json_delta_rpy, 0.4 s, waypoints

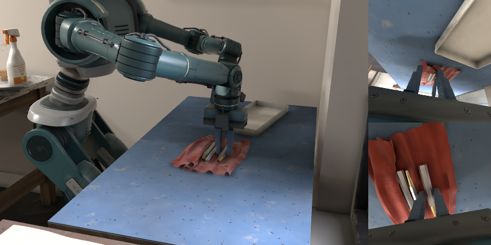R 451 -212 19, 0 0 -100, 98 -19 0, 19. L 418 -7 75, -12 -57 -81, 98 -19 -1, 30. Base. Camera 502 -1342 475, -13 94 -32, 99 15 1

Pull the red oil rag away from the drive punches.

{"right": {"position": {"x": -5.9, "y": -2.8, "z": 28.2}, "rotation": {"roll": 1.4, "pitch": -0.6, "yaw": 0.0}, "grip": 0.27}, "left": {"position": {"x": -2.6, "y": -6.6, "z": -1.3}, "rotation": {"roll": 0.5, "pitch": -0.2, "yaw": 0.0}}, "base": {"forward": -0.2, "left": 0.0, "turn_left": 0.0}}
